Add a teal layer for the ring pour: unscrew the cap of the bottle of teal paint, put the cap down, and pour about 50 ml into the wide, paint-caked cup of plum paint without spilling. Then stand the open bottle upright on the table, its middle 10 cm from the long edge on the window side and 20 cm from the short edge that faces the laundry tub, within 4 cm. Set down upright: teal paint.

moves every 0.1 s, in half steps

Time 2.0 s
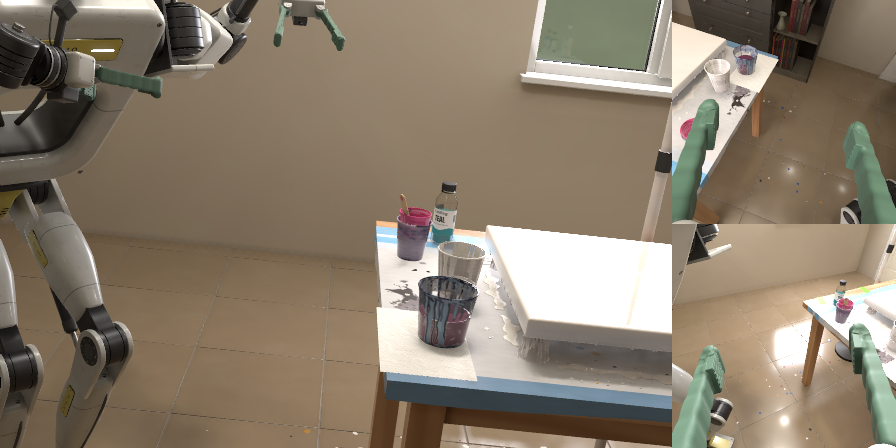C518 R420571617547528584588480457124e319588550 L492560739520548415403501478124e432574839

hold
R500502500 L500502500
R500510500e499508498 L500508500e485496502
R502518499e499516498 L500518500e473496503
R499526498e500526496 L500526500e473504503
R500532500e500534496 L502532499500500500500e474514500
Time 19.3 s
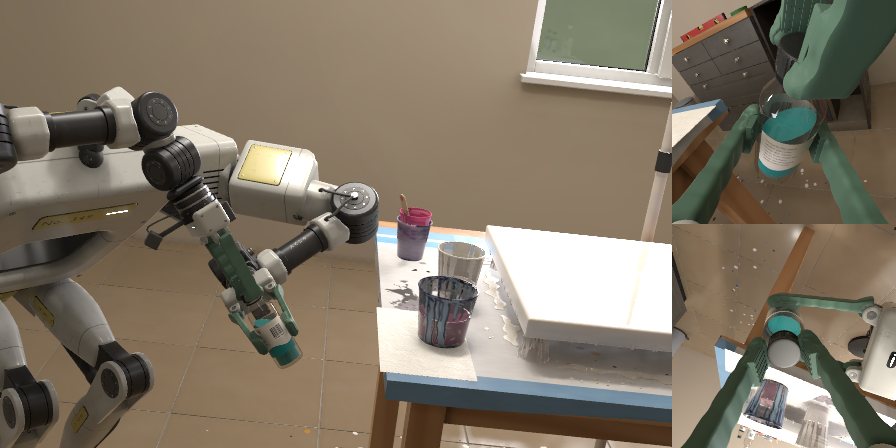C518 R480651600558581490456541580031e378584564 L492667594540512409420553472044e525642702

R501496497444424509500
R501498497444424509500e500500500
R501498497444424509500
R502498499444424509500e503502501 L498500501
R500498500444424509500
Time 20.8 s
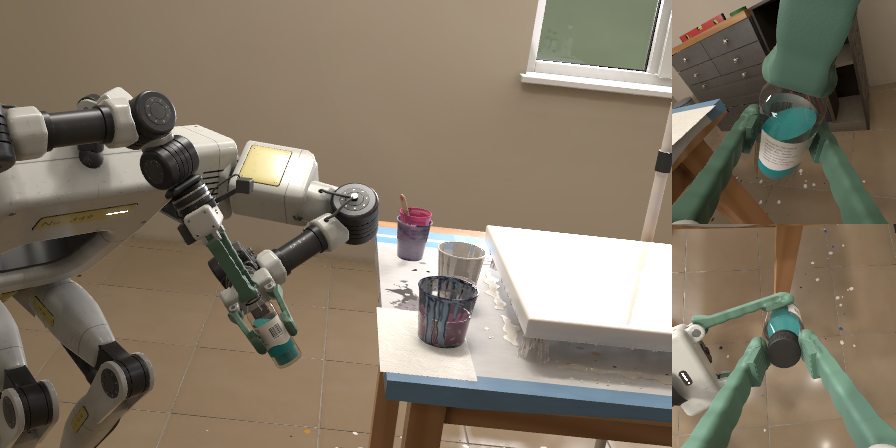C518 R479650600558581490511480403031e377584564 L492667594540512409420553472044e525642703

R501498497443424510500
R501498497443424510500e504500502
R502498499443424510500
R502498499444424509500e504500502
R502498499444424509500e503502501
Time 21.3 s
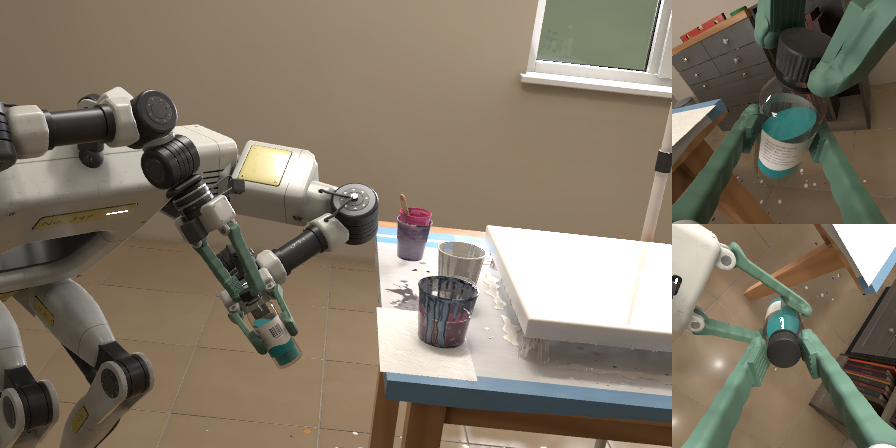C518 R479650600558581490571444456031e378584564 L492667594540512409420553472044e525642702

R501498497444424509500e501500502
R501498497444424509500e501500502
R500498500455442507527
R500498500479472504500
hold
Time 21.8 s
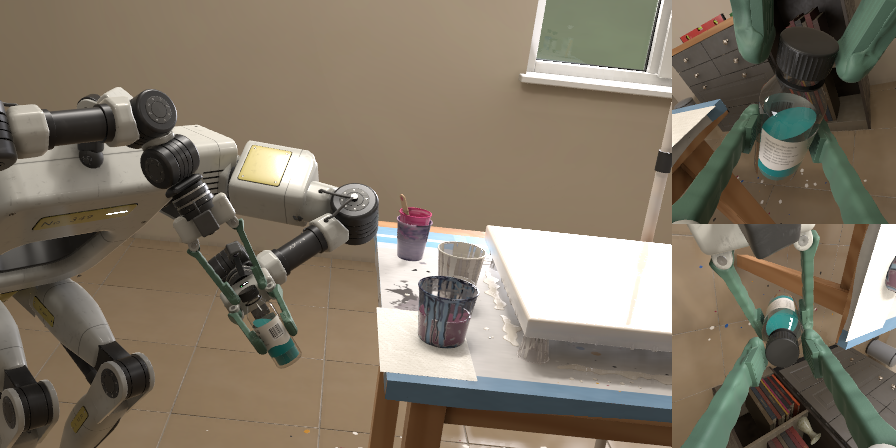C518 R479650600558581489580446524042e378584564 L492667594540512409420554472044e525642702

hold
hold
hold
hold
hold
R501500502512516497500 L496502500501500506500
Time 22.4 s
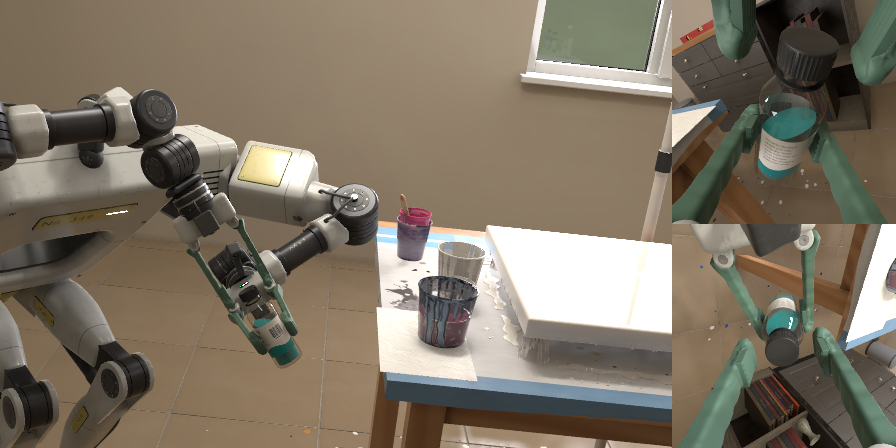C518 R479650600558581489581445522058e377584564 L492667594540512409420553472044e525642702

R501500502523532495500 L491504501503500512500
R502500499524534497500 L489504502503502512500
R502500499521530496500 L490504504503502512500
R500500500520528495500 L489506505503502512500e510464531
R500500500518528496500 L489506505502500511500e503464527
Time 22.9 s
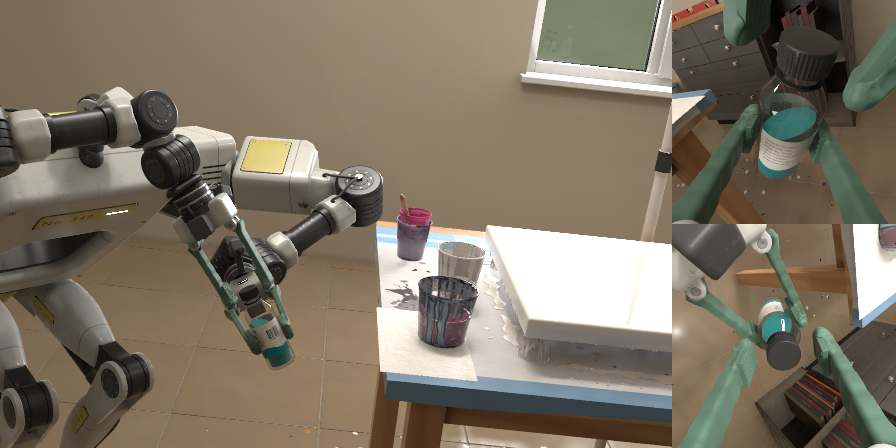C518 R480650600558581489579441485058e379586563 L490667594538518409415544473044e526633708

R500500500520526497500 L488508503504502510500e504472526
R500500500518524498500 L489510505504502510500e503484520
R500498500517522497500 L494508506504500510500e503492517
R501502502517522497500 L494508506504500510500e503490508
R502500499517524497500 L495510503504500510500e501490497
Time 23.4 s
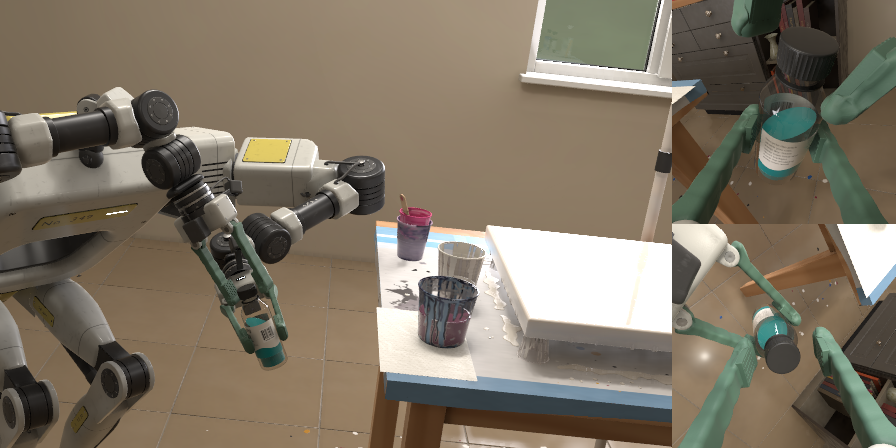C518 R480650600558581489571444458058e380588563 L488668595535522409411538474044e527628712

R502498499515524498500 L498510504504500510500e497490492
R500498500518528496500 L495508503502500511500e494488487
R502500499527538495500 L493508504504498514500e493482474
R502500499534546493500 L492506503503498517500e490476473
R501500502538554493500 L490508504505498520500e491470470
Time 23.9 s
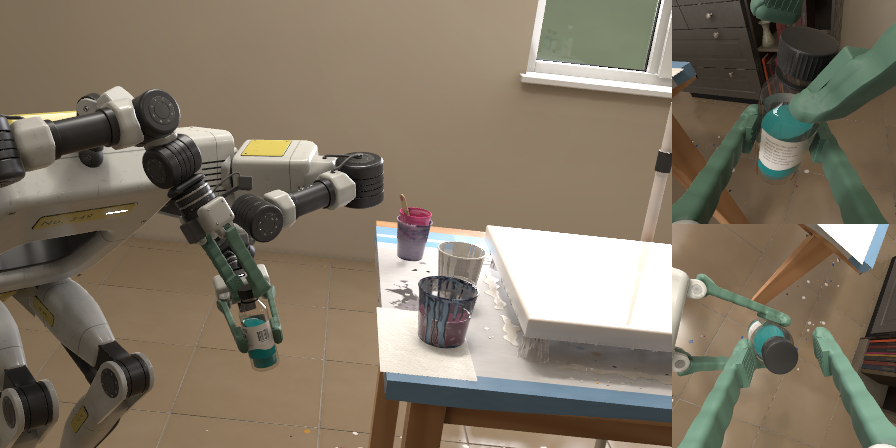C518 R480650600558581489547456424058e381590562 L486670596532529410407526475044e526625708

R501500502544562491500 L488510503505500523500e490468480
R503498498549566491500e502506499 L487506501506498525500e491468482
R502500499547564492500e497492502 L485504502505498523500e494474490
R500498500540558492500 L486502504505500520500
R501500502534548493500 L486502504504500518500
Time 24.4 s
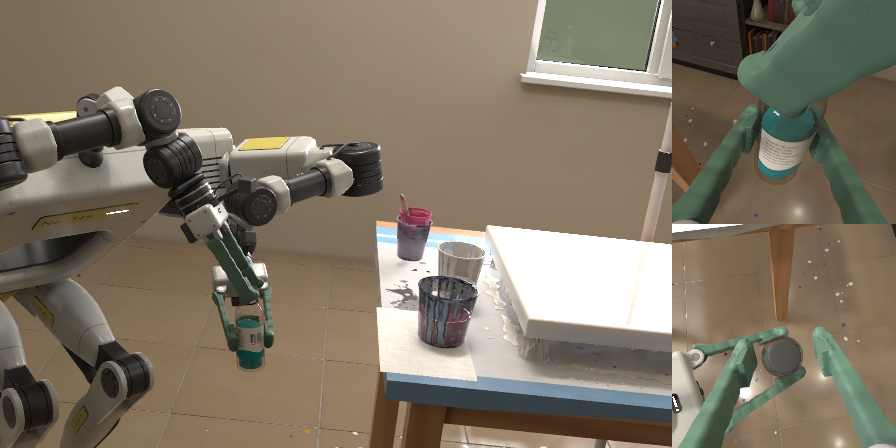C518 R481649600558581489492492401058e382591562 L482671597525540412403508476044e524618705

R502502499524534497462 L491500501503500512500
R502500499511516498500 L494500499501500506500
hold
R500500500500500500500
hold
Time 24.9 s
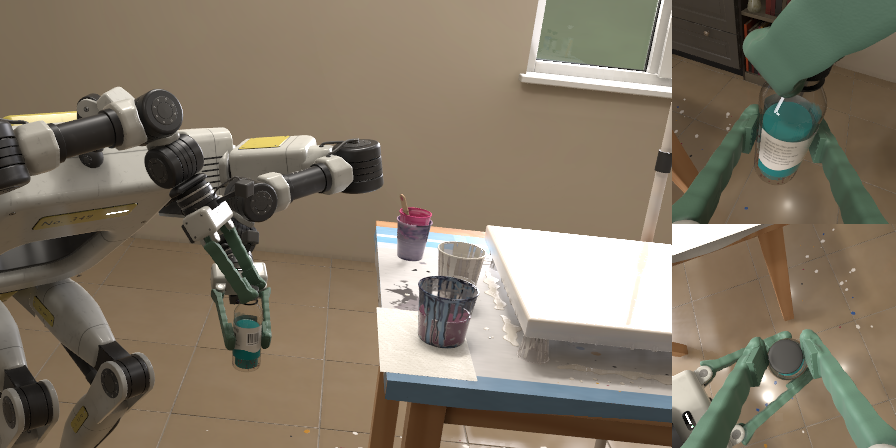C518 R481650599558581489481500402031e382592562 L481671596524542412403503475044e524616705

hold
hold
hold
R498498501
R498494501
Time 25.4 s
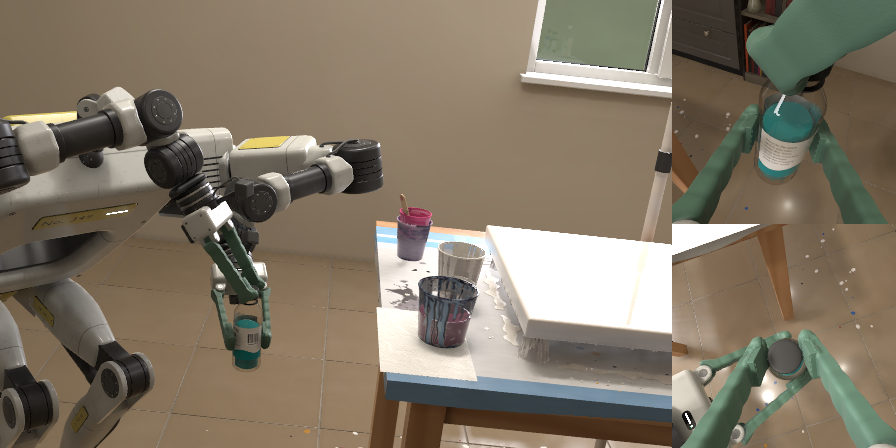C518 R481649599558581489481500402030e382592562 L481671596524541412403504475044e524616705

R500490500
R500490500 L501500502
R500494500
hold
R501498502
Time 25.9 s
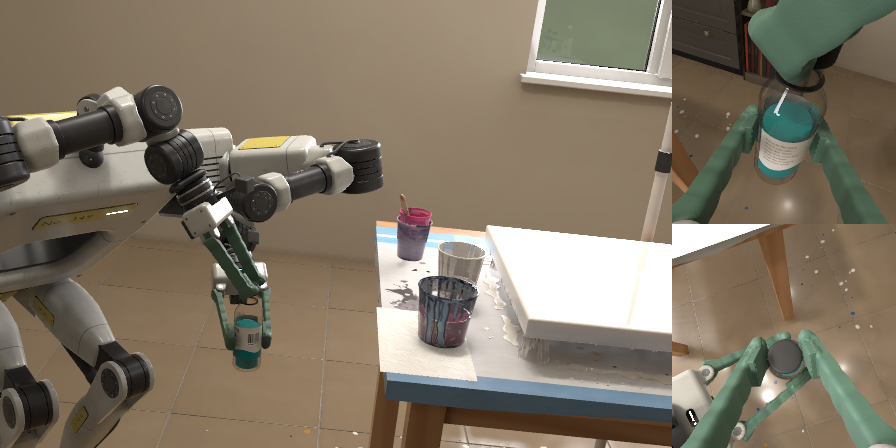C518 R481648599558581489481500402030e382591562 L481671597524542412403503475044e524616706

hold
hold
R497484499
R500468500 L501496502
R507450500501498497500 L506488510
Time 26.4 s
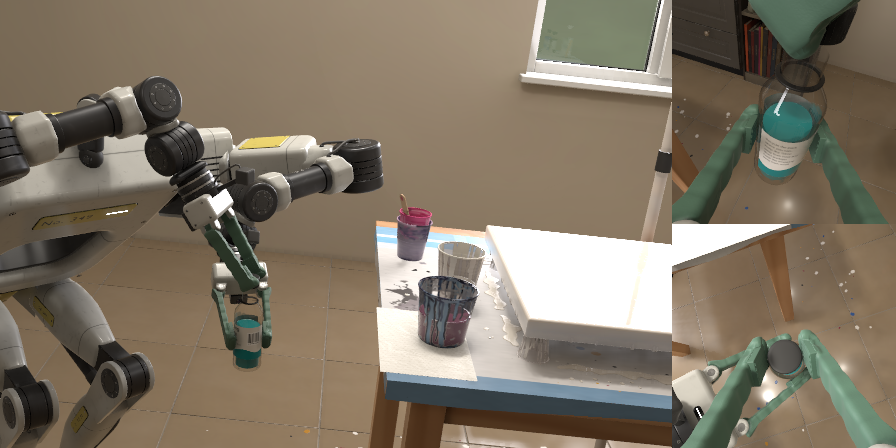C518 R481643600558581489481500402030e382589563 L481671597524542412403503475044e524616706

R522440498500496493500 L515480521500498500500
R551450492499494487500e498488508 L525466536500496500500
R577466487497490480500 L535452549500494500500
R590478486498488478500 L545442557501492502500e502464574
R595484483500488477500e526546489 L550440558501490502500e497472586
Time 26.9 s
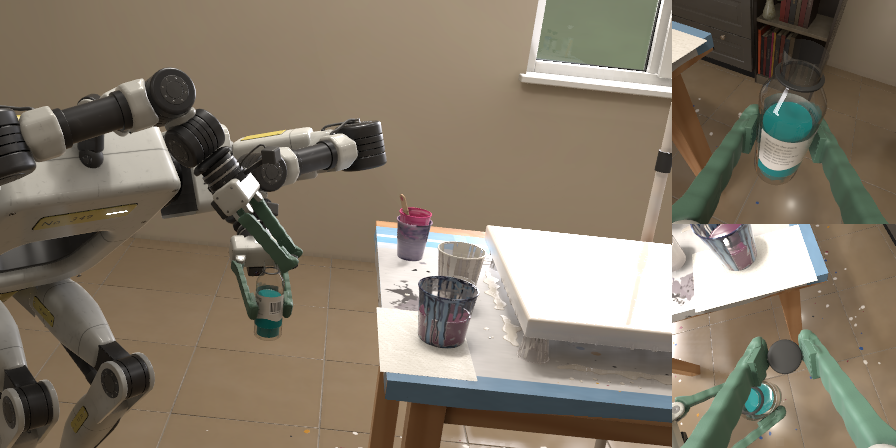C518 R499632597570572493490501401030e383588566 L490659609528542413404503471044e525609720

R595496483500488477500e537574484 L557440554500492500500e497478596
R594508484500488477500e538582486 L564438550498492501500e495490602
R593520482498490478500e532572492 L570440544499492503500
R588528483499492479500e529560498 L574442536500492500500
R585538482500492481500e526554500 L581444527500492500500
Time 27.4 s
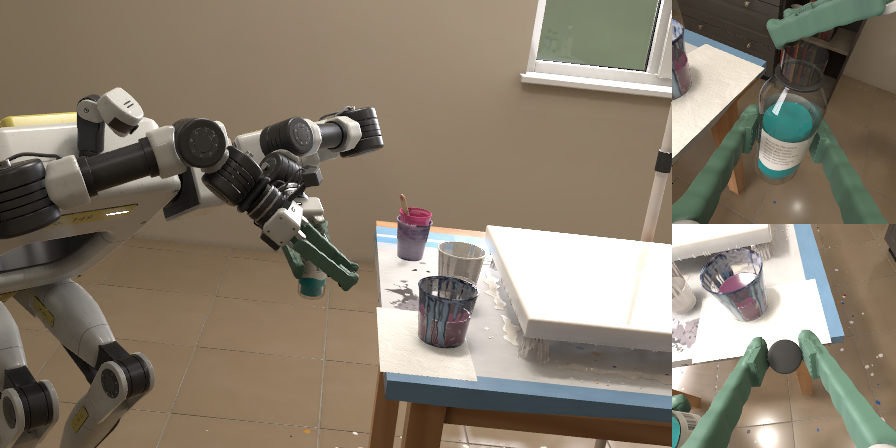C518 R524636592582558500500501400030e393606564 L509643621534542416407502464044e523607746

R583544481499492484500e528554506 L584448521500494500500
R578550485499492484500 L587450514500494500500
R575556488499494487500 L590452512498494501500
R569562490500496488500 L590452508498494501500
R561566495499498491500 L589454510499492498500
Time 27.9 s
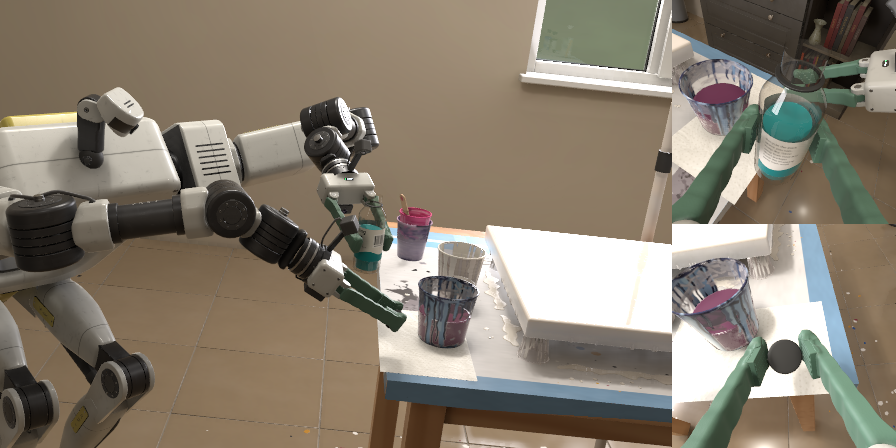C518 R544651588587549505506500400030e402620569 L533630624538542418409501459044e521610758

R546564497 L588454509499492498500
R532556499501500497500 L588452509500494500500e500500500
R520542502 L589450510498494501500
R513526501 L588454509498492501500
R506512501 L581456509
